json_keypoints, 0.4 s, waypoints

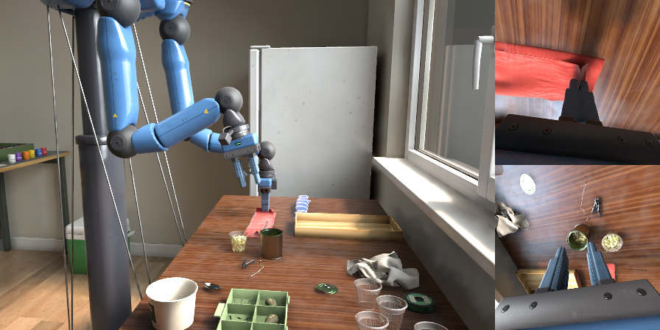R 435 -205 983, 26 0 -97, -97 0 -26, 31. L 419 240 781, 0 1 -100, 0 100 1, 2. Base. Camera 619 -1282 1215, -17 97 -17, 98 17 0
{"right": {"points": [403.3, -204.7, 1099.2, 459.0, -205.1, 989.9, 410.0, -205.1, 976.7]}, "left": {"points": [419.7, 239.5, 901.4, 419.2, 251.4, 781.5, 419.1, 229.1, 781.3]}, "base": [0.0, 0.0, 0.000]}

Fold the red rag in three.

{"right": {"points": [403.4, -204.7, 1099.1, 459.1, -205.1, 989.8, 410.1, -205.1, 976.6]}, "left": {"points": [419.9, 239.4, 896.8, 419.4, 251.6, 776.9, 419.3, 228.8, 776.8]}}
